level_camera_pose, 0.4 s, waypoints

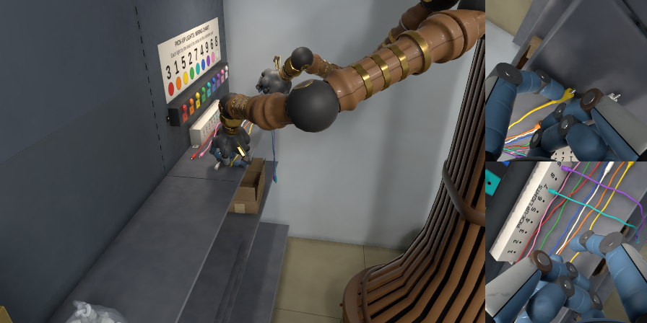R 40 498 1434, -55 68 48, 60 72 -34, 0, tips 0 26 138, 20 0 179, 0 -22 91, -20 0 179. L -76 647 1164, -8 93 35, -34 30 -89, 0, tips 0 -28 136, 17 0 161, 0 22 88, -18 0 162. Base. Camera 1641, -2 48 88, 100 5 0
R510625609445568548560572466000t500500500i500500500m500500500r500500500 L481662541492593535466530411000t500500500i500500500m500500500r500500500 B500500500

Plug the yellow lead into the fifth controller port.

Rt500501498m500500502 Lt500496493i494500495m499500504r506500495
